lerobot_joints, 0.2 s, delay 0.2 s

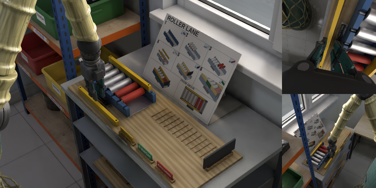R joints 152 9 3 134 -27 -20 -50, 533 -233 91, 0 0 -100, 96 -28 0, 22. Torso joints 598. Camera -384 -1183 1128, 61 48 -63, 59 -81 -5
{"j1.pos": 151.6, "j2.pos": 8.7, "j3.pos": 3.0, "j4.pos": 133.6, "j5.pos": -26.9, "j6.pos": -20.1, "j7.pos": -49.6, "grip.pos": 20, "t1.pos": 598.5}

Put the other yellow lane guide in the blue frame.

{"j1.pos": 149.8, "j2.pos": 8.1, "j3.pos": 2.7, "j4.pos": 133.6, "j5.pos": -27.2, "j6.pos": -18.2, "j7.pos": -49.3, "grip.pos": 20, "t1.pos": 598.4}
